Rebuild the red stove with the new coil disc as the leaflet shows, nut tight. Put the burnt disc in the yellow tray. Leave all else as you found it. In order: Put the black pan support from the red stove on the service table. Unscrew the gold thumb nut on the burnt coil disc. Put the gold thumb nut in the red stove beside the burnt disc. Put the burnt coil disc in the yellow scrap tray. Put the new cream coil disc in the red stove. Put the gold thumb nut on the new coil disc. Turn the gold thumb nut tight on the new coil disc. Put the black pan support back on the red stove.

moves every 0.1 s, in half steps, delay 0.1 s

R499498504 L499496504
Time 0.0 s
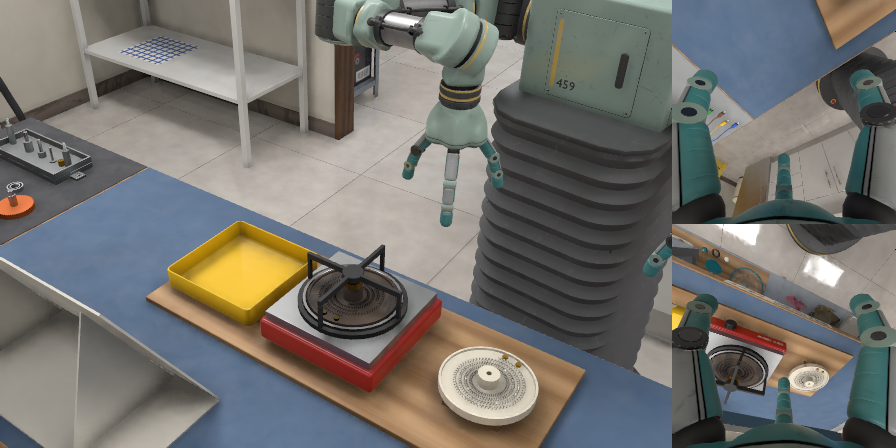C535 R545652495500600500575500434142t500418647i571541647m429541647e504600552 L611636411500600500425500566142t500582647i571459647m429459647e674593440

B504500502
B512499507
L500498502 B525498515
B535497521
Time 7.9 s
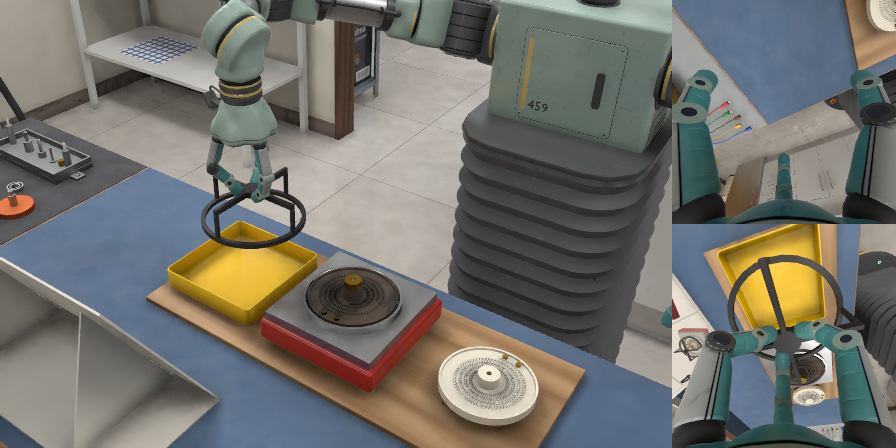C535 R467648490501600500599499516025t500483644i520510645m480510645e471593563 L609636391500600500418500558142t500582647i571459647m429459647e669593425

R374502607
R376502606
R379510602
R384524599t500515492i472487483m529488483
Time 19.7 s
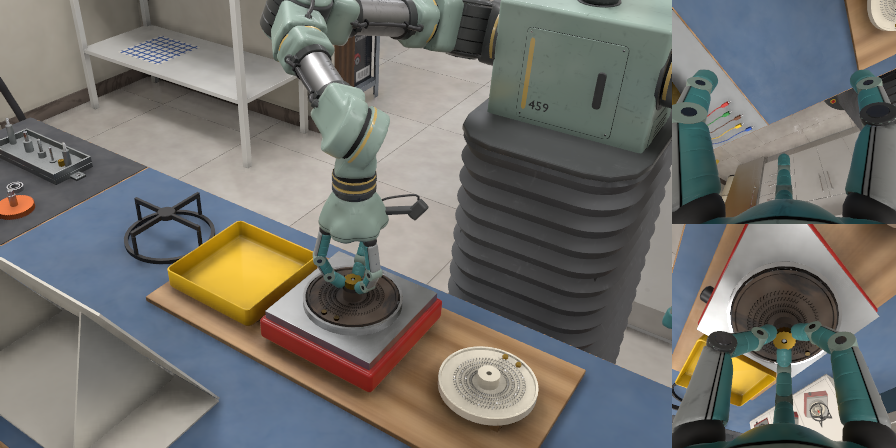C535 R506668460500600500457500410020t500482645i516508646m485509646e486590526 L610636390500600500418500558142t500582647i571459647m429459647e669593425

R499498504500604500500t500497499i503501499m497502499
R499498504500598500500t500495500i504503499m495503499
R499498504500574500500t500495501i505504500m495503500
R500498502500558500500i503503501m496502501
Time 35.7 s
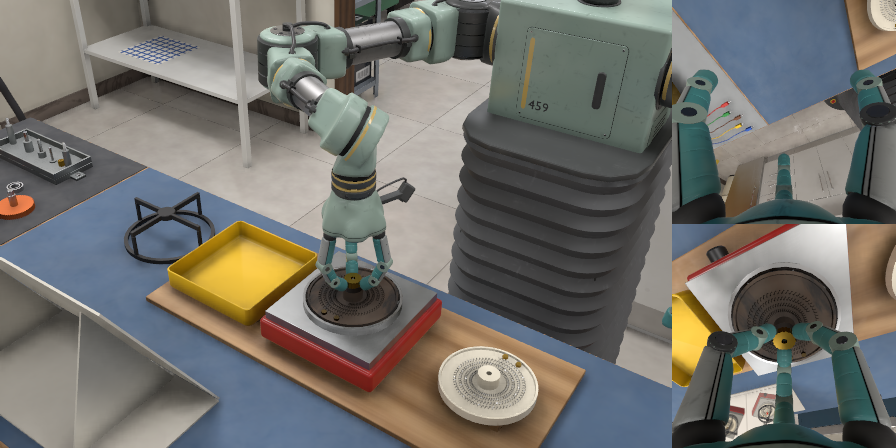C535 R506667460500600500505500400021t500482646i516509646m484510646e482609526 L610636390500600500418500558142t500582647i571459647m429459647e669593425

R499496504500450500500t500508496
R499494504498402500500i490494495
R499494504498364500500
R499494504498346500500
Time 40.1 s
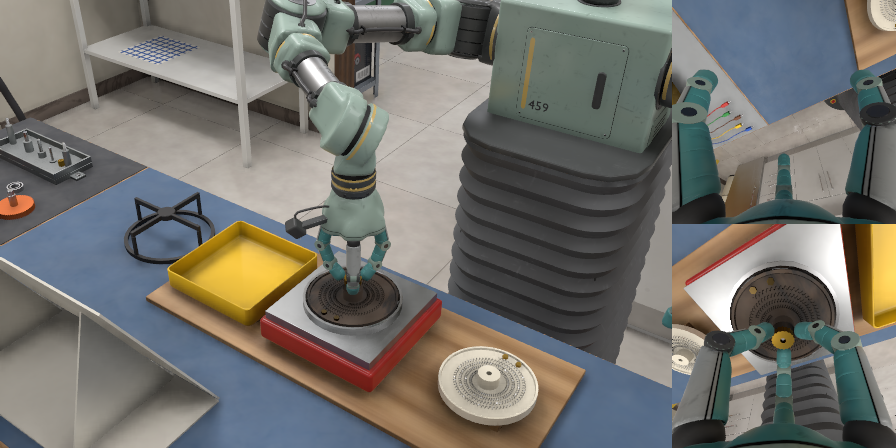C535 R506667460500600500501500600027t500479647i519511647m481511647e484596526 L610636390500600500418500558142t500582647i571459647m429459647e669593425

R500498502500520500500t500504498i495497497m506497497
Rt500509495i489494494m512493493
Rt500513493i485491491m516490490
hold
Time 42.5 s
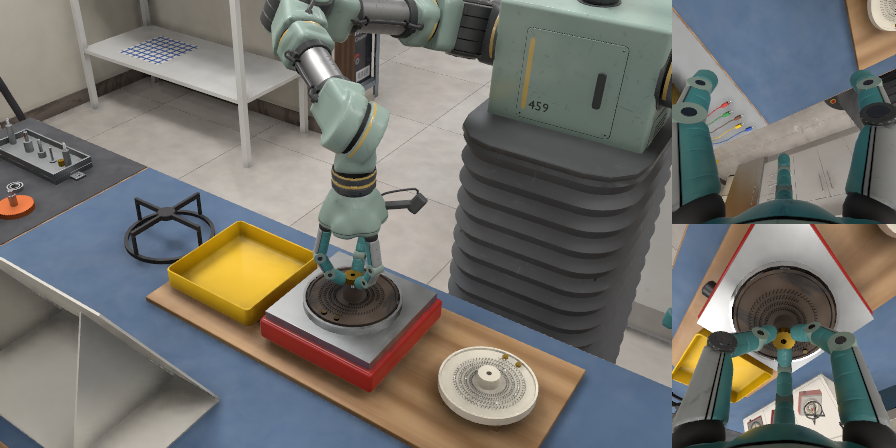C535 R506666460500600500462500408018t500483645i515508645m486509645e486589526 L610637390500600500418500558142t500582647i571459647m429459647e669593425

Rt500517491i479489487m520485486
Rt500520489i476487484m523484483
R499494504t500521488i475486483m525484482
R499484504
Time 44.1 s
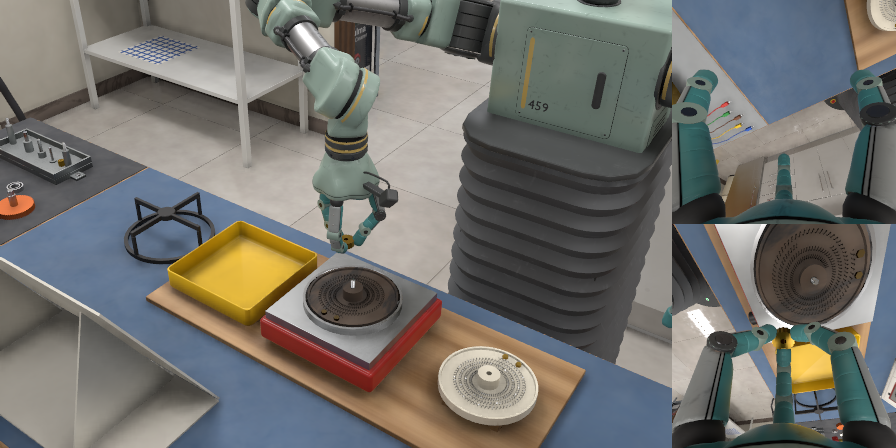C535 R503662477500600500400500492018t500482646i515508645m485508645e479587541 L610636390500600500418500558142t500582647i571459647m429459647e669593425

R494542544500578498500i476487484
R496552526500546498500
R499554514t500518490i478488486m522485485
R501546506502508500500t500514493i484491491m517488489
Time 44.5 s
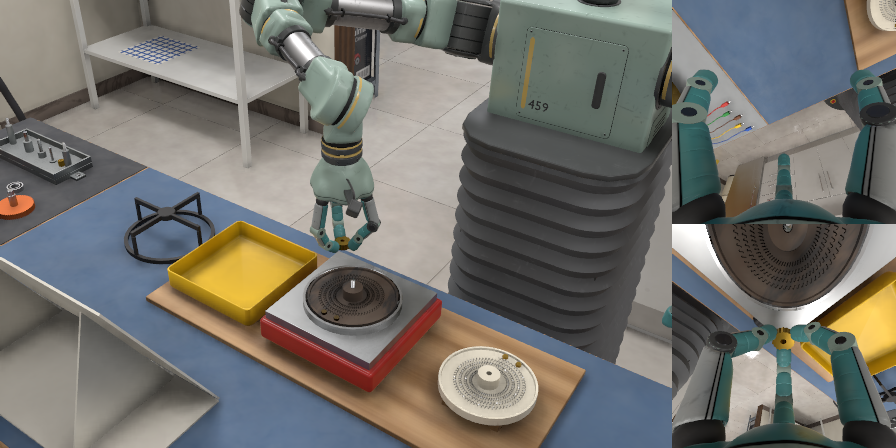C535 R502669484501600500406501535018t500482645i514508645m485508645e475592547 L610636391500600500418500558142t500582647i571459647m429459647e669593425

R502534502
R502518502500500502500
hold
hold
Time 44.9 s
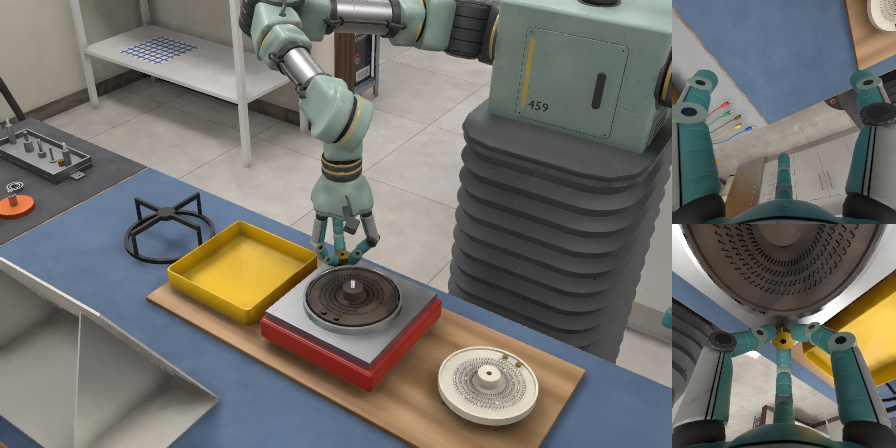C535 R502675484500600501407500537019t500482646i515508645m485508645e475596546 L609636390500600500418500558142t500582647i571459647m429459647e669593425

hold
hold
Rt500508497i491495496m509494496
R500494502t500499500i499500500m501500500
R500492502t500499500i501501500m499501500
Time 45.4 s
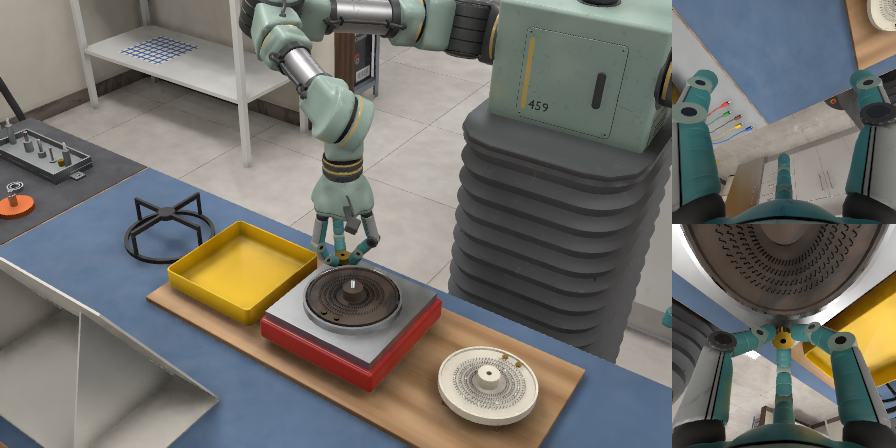C535 R503675484500600500407500536019t500481646i515508645m485509646e474596546 L610636390500600500418500558142t500582647i571459647m429459647e669593425

R500486502t500498500i502501500m498501500
R502476502t500497499i503502499m497501499
R502460500t500492500i507504500m492504500
R501436494i507505500
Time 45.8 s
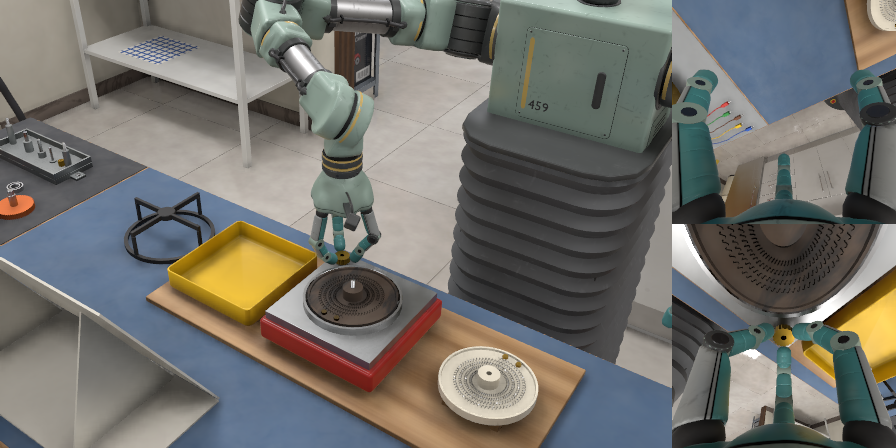C535 R502674484500600500407500536024t500479646i517509646m483510646e475595546 L610636390500600500418500558142t500582647i571459647m429459647e669593425

R502418480t500496501i505503501m495503501
R507426450t500495501i506504501m494503501
R513448421m496503500
R518474400t500496500
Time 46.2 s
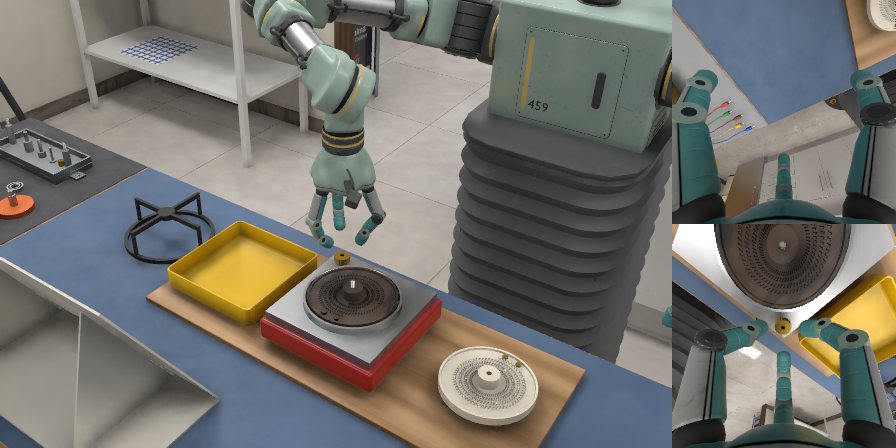C535 R503662480500600500407500536042t500471647i525514646m475514647e476589545 L610636391500600500418500558142t500582647i571459647m429459647e669593425

R518492393
R516510411
R510526439
R505538470
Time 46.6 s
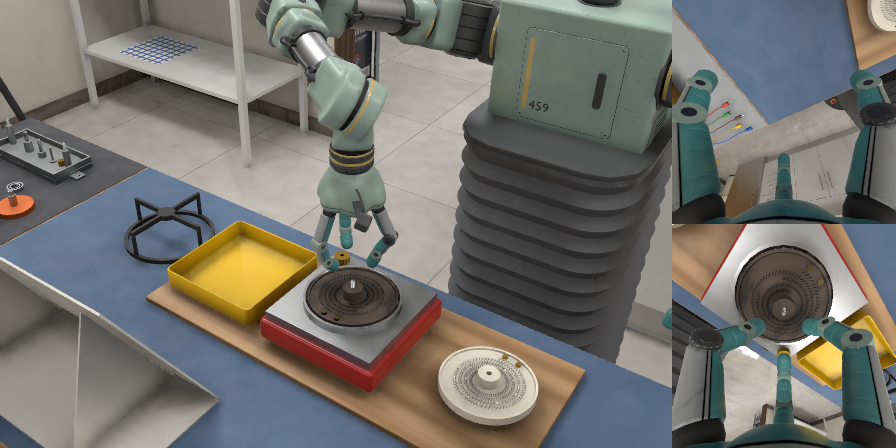C535 R506661463500600501407500536048t500468647i527516646m473516646e484588530 L610637390500600500418500558142t500582647i571459647m429459647e669593425

R502546490
R500546500
R500540502t500504500i497498500m503498500
R500528502t500512500i490494500m510494500
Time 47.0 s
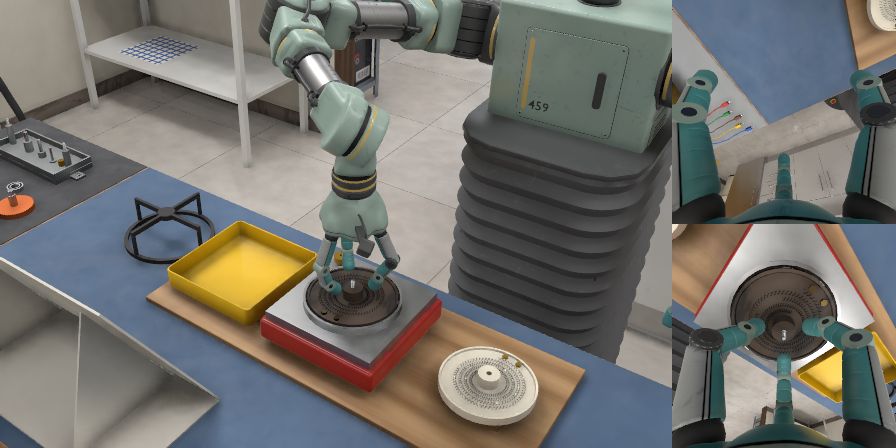C535 R506668460500600501407500536048t500468647i527516646m473516646e485593526 L610636391500600500418500558142t500582647i571459647m429459647e669593425

Rt500512500
Rt500508500i493496500m507496500
R501500504t500507497i491495496m509495496
Rt500515492i481490489m519489489
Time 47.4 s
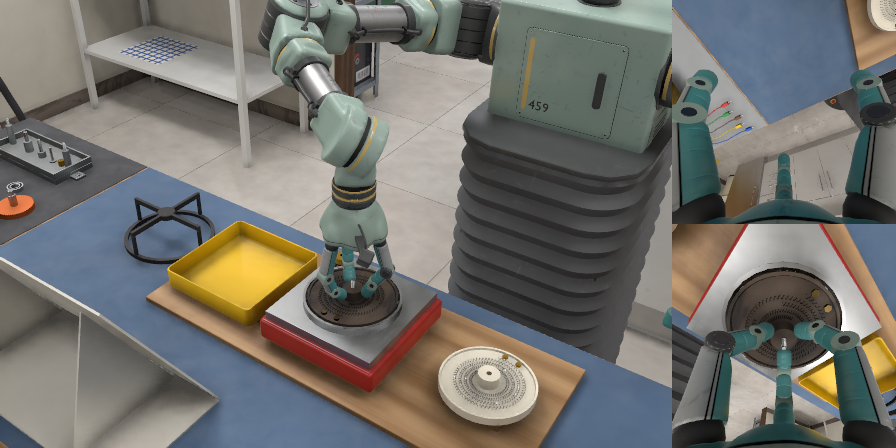C535 R506671460500600500407500536027t500479647i519511647m481511647e485595525 L610636390500600500418500558142t500582647i571459647m429459647e669593425

Rt500522487i473484481m527484481
Rt500517491i478487487m521487487
R499496504
hold
hold
R499494504
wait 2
R499480504
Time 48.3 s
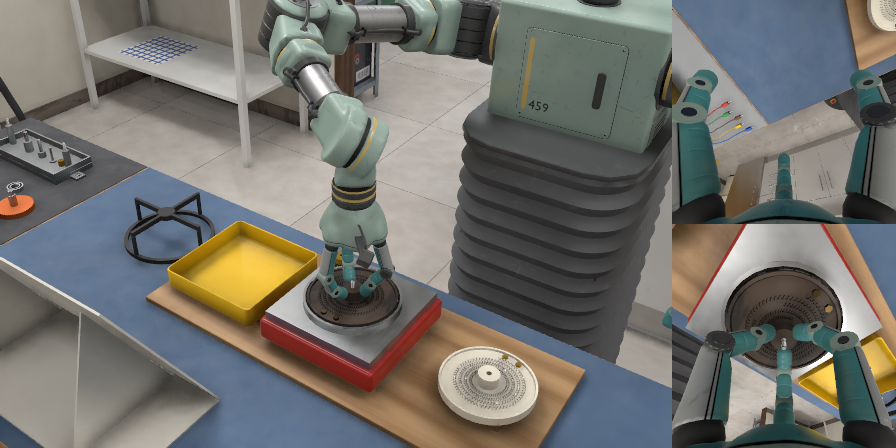C535 R506671460500600500407500536023t500481645i517510645m483510645e484595526 L610636390500600500418500558142t500582647i571459647m429459647e669593425

R499466504
R499444504
R501432504
R501420504t500519490i476486484m523486485
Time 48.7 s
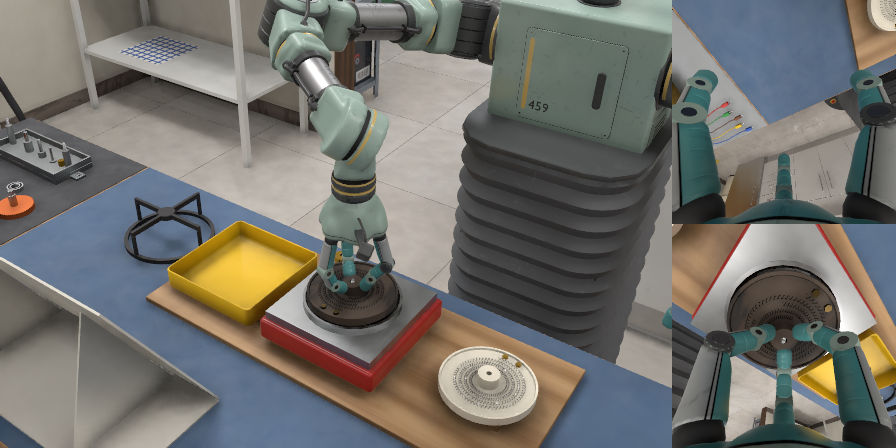C535 R506668460500600500407500536023t500481645i517510645m483510645e485593526 L610636390500600500418500558142t500582647i571459647m429459647e669593425

R499420506500502500500t500522488i473484481m526484482
R490426510500510500500t500524486i471482478m529482479
R475440519500524500500
R450462540500548500500
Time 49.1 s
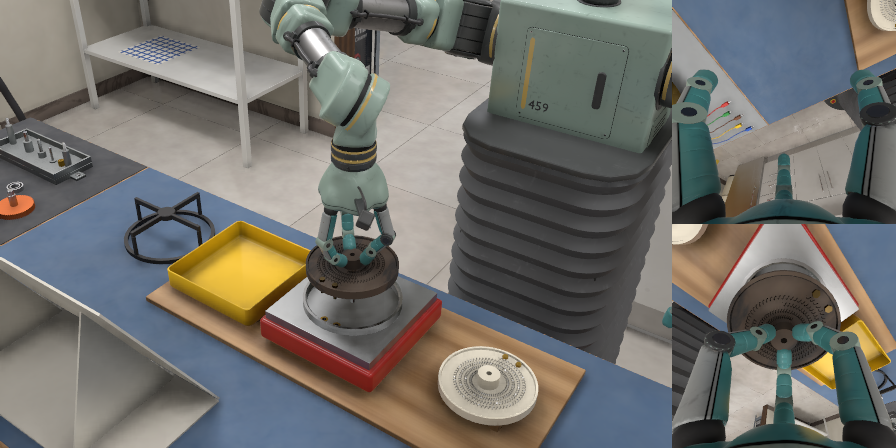C535 R506656461500600500407500537022t500481645i516510645m483510645e486586528 L610636390500600500418500558142t500582647i571459647m429459647e669593425

R425484559500572500500
R400502580500596500500
R384510591500612500500
R374512597500622500500
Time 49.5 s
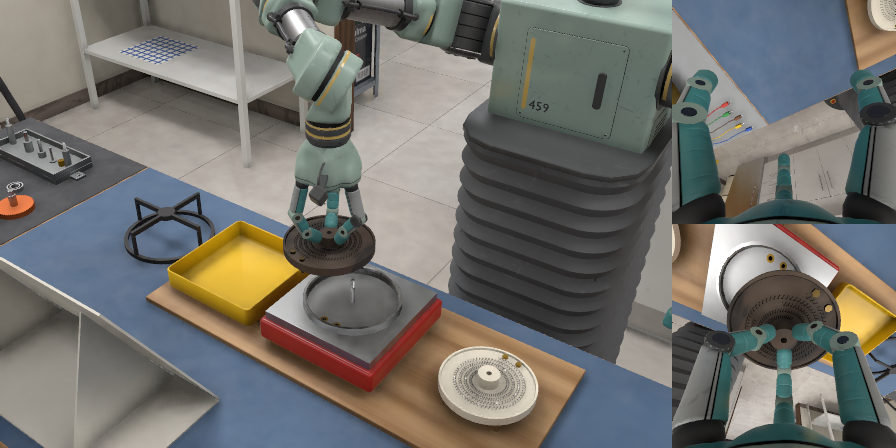C535 R495652468500600500425500567022t500481645i517509645m484510645e481585537 L610636390500600500418500558142t500582647i571459647m429459647e669593425

R372514599500624500500
R379518594502620502500
R391528586503610507500
R415550567505586507500
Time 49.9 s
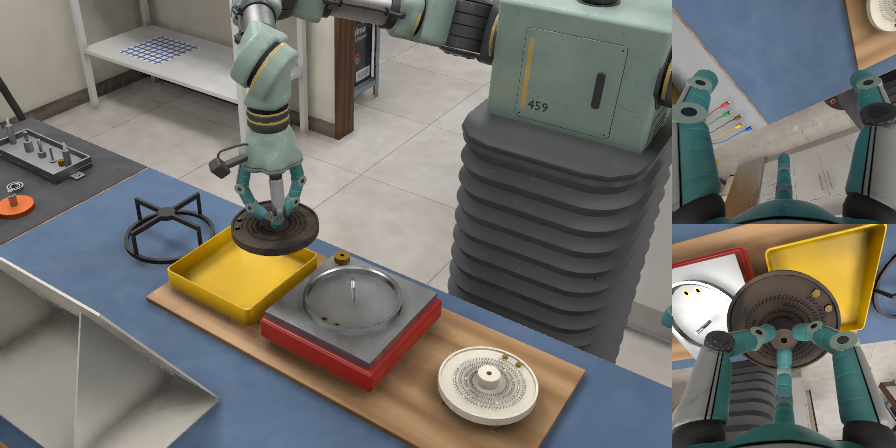C535 R474655484501600500486500599022t500481645i517509645m484510645e474589554 L609636391500600500418500558142t500582647i571459647m429459647e669593425

R442574549504560509500
R470596526504532509500
R489604512e493550486
R499594504503504507500
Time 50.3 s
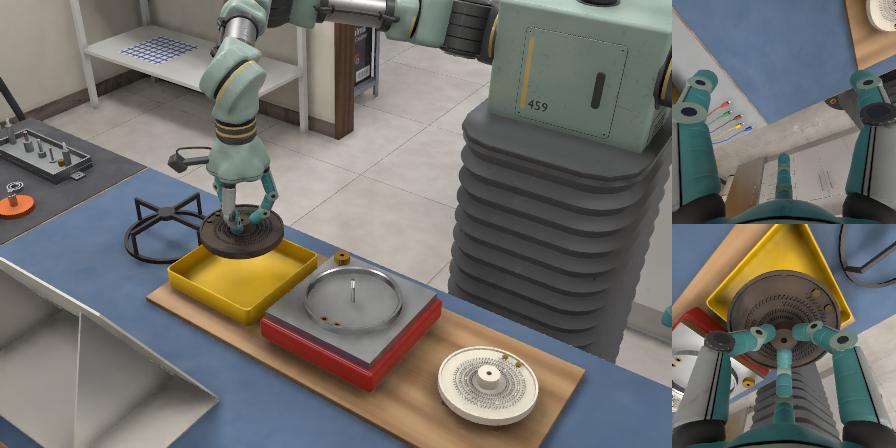C535 R462666493497600503527498596022t500481645i517509645m484510645e471596561 L609636391500600500418500558142t500582647i571459647m429459647e669593425

R503576503503500507500
R503552503
R503536503
R504518501
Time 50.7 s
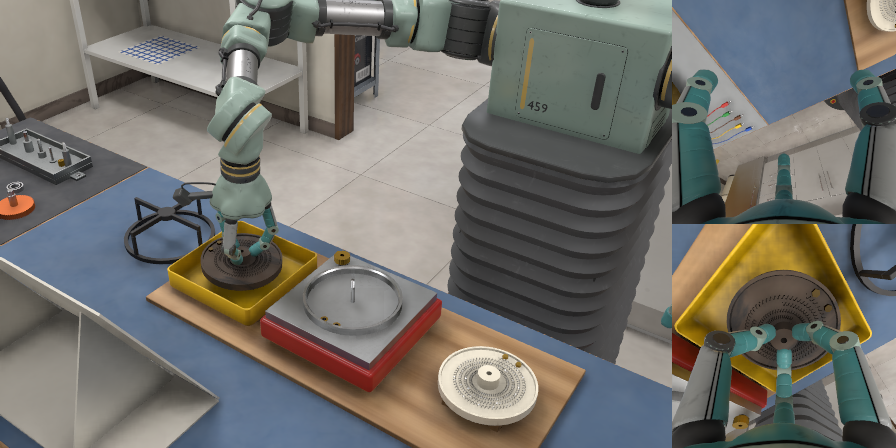C535 R462680493493600505529497596022t500481645i517509645m484510645e470602559 L609636390500600500418500558142t500582647i571459647m429459647e669593425

R502508500
R502498500
hold
hold
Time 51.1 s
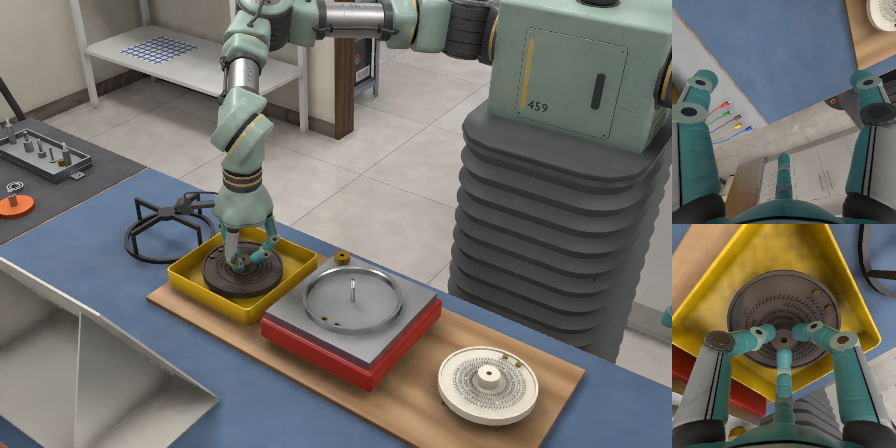C535 R462684493493600505528497596022t500481645i516509645m484510645e470604558 L609636391500600500418500558142t500582647i571459647m429459647e669593425

hold
hold
R504496501
Rm527482480
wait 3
Rt500513494i484490491m515491492
R502492500t500501500i499500500m501500500
R502480502498500498500t500498500i501501500m499501500
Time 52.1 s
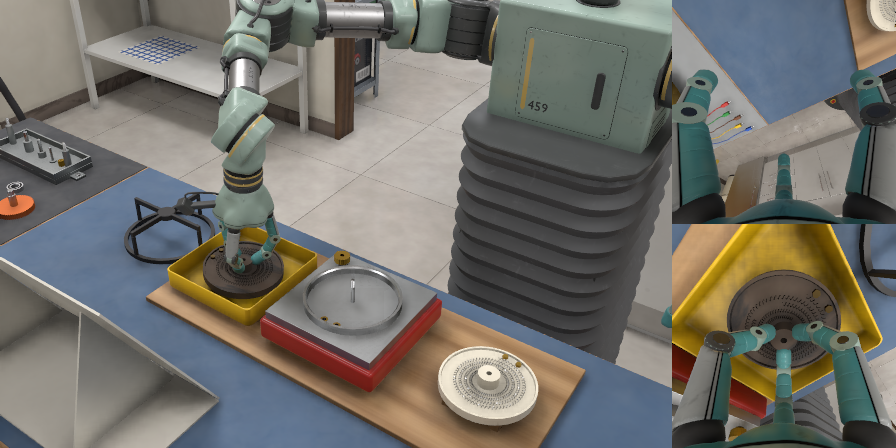C535 R462684493493600505528498596022t500481645i516509645m483509645e470604558 L609636390500600500418500558142t500582647i571459647m429459647e669593425

R502460502t500497500i502501500m498501500
R502424502497502495500t500497499i503501499m498501499
R504396499495504493500t500492500i508504500m493504500
R517378489495512493500t500491501i509505501m491505501
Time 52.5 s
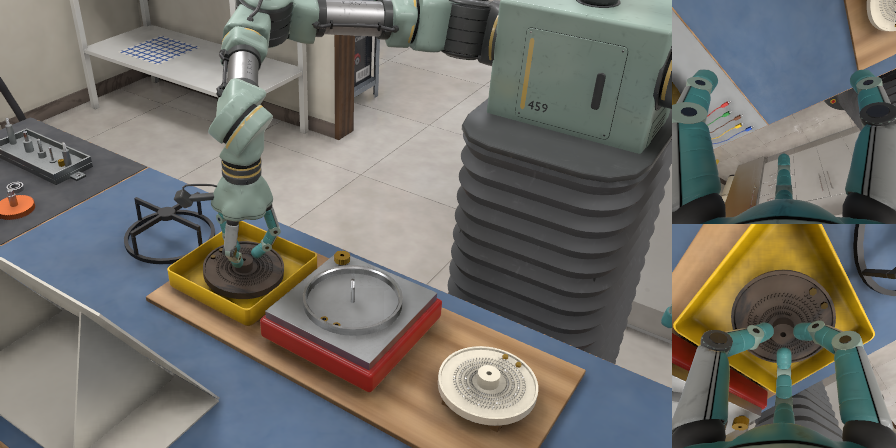C535 R462680493494600504528498596027t500478646i518510645m482511645e470601559 L609636390500600500418500558142t500582647i571459647m429459647e669593425

R536380475495526493500t500492501i508505501
R570406452495548495500m495503501
R598440427495570495500
R622470410497586497500t500499500
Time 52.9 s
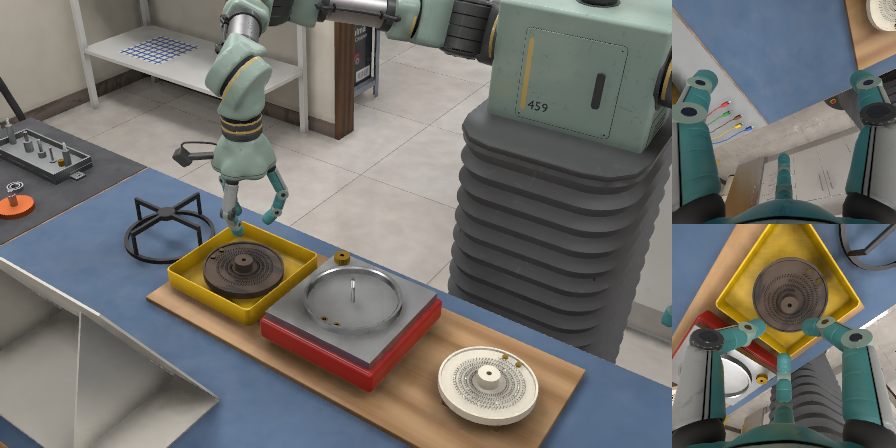C535 R467660489498600501540500592047t500468646i527516646m473516646e472593559 L609636391500600500418500558142t500582647i571459647m429459647e669593425

R632488404498594498500
R637494401500596498500
R637498401500598500500
R637498401500598500500
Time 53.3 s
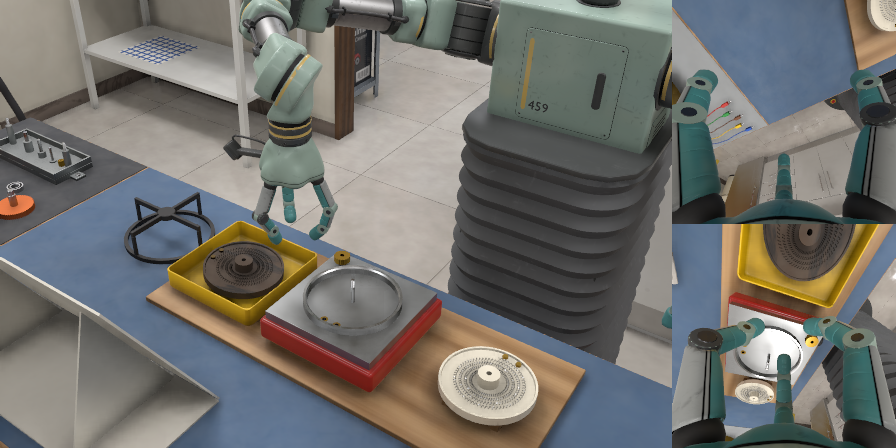C535 R487656474500600500579500561049t500468646i528516646m472516646e476592544 L609636390500600500418500558142t500582647i571459647m429459647e669593425

R637498401500598500500e567510375
R637498401498598500500e576510378
R636498403498598500500
R636498403498600500500
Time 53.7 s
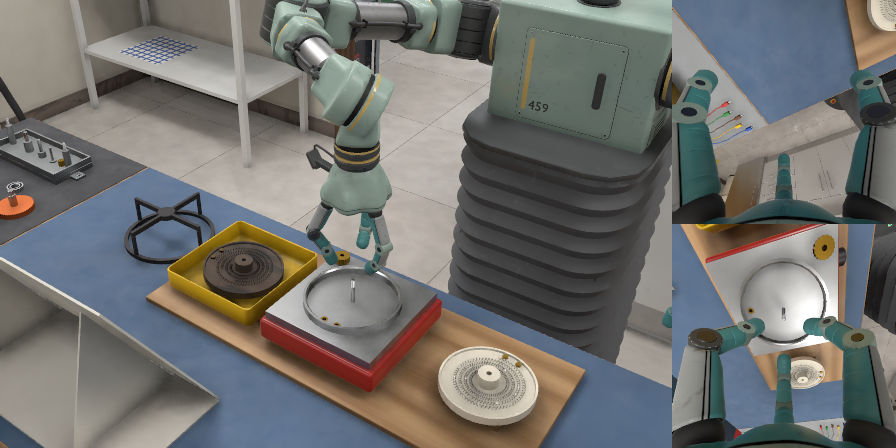C535 R510656457500600501599500510049t500467646i528516646m472516646e487593524 L610636390500600500418500558142t500582647i571459647m429459647e669593425

R636498403498600500500
R634498403498598500500
R632504404500596500500
R617524417500584500500
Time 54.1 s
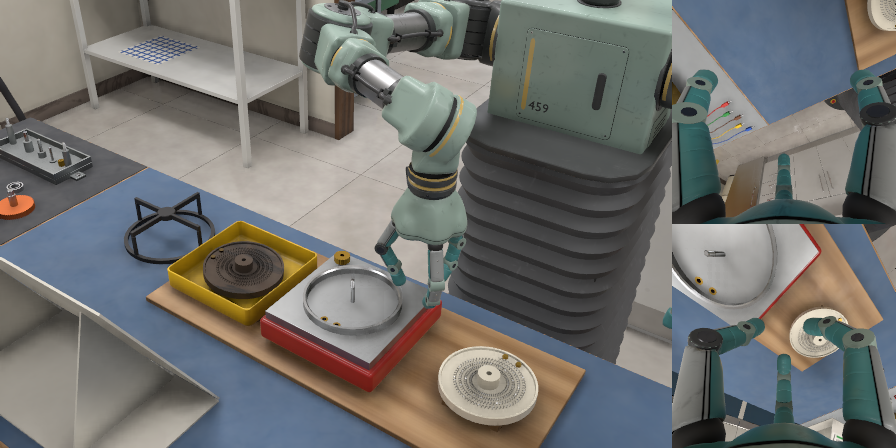C535 R529656443500600501592500462049t500467646i528516646m472516646e503595505 L610636390500600500418500558142t500582647i571459647m429459647e669593425

R595546433498570500500
R562572459498546500500
R536586477498528500500
R514582491
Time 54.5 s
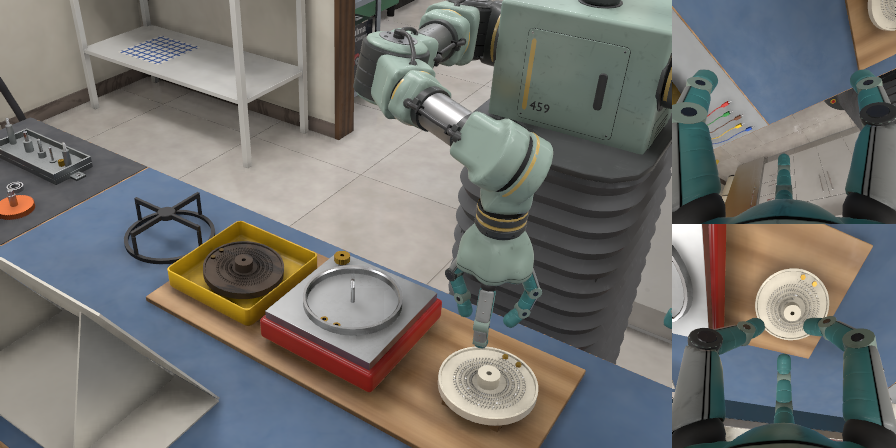C535 R550663428500600501563501422049t500467646i528516646m472516646e521602493 L610636390500600500418500558142t500582647i571459647m429459647e669593425

R506564499
R502536502
hold
hold
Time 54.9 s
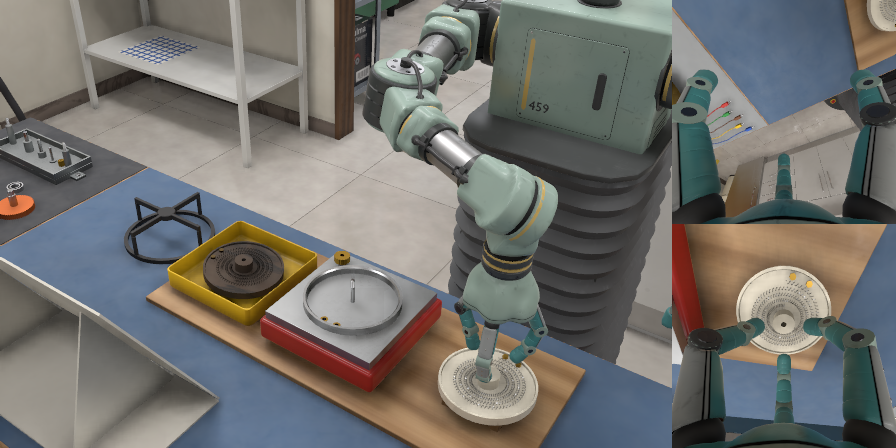C535 R552675426501600501559500419049t500467646i528516646m472516646e523610491 L609636390500600500418500558142t500582647i571459647m429459647e669593425

hold
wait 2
R499498504
R499498506
R497498505
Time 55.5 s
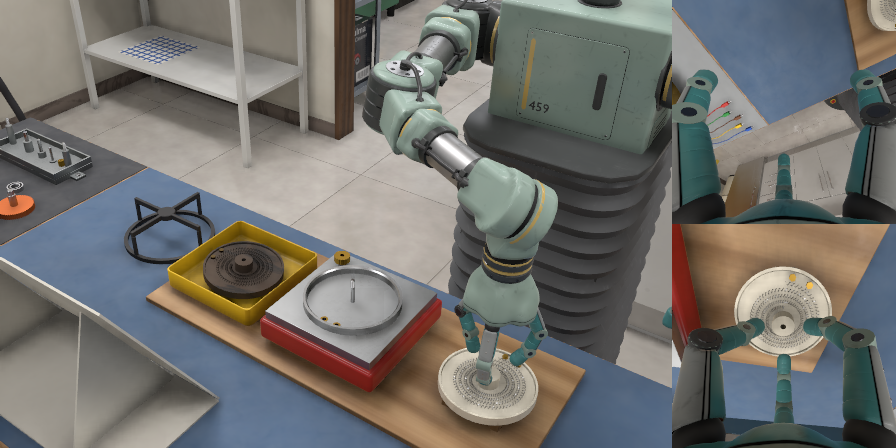C535 R552675426501600501559500419049t500467646i528516646m472516646e523610491 L610636390500600500418500558142t500582647i571459647m429459647e669593425

R497498505
hold
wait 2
R501504504
R501512506
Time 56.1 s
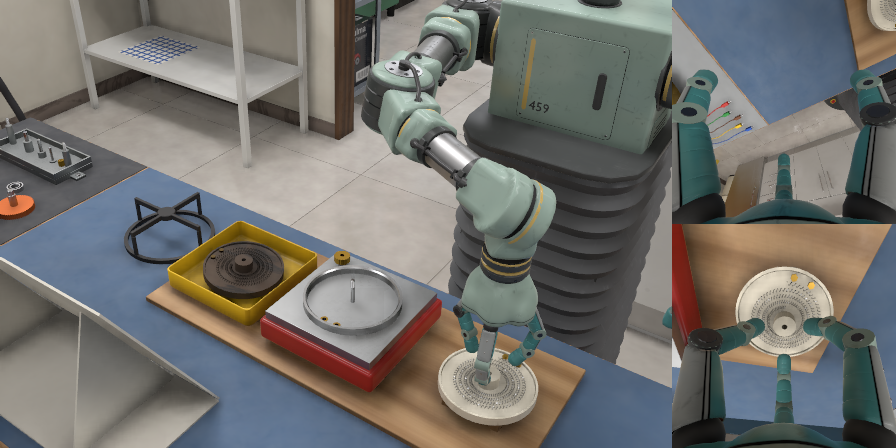C535 R551675426501600501559500419049t500467646i528516646m472516646e522610491 L610636390500600500418500558142t500582647i571459647m429459647e669593425

R501522506
R501528506
R501528506
R501524506t500503500i497498500m503498500
